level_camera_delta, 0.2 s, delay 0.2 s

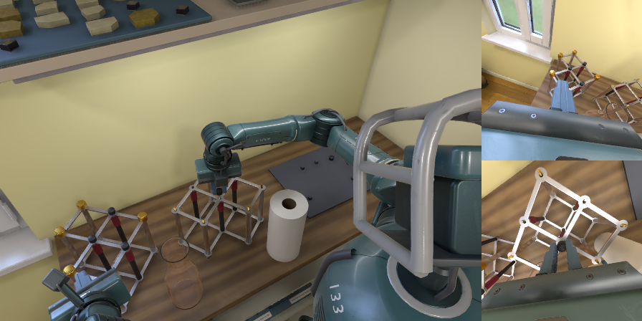R -67 699 624, -4 99 15, 97 0 25, 17. L -300 589 304, -54 49 68, 78 -1 63, 0. Base. Camera 906, -1 69 73, 100 1 0

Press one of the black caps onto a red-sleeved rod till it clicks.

R500507501500500500483 L500500500 B500500500
